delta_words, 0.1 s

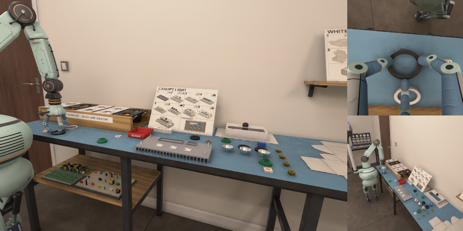R -651 330 992, 0 100 0, -72 0 69, 57, tips 0 -35 145, 32 18 146, -32 18 146. Base. Camera 1150, 1 22 98, 100 -3 0

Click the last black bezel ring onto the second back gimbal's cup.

R down 2 tipaway 0 close 15t500506499i490495498m510495498
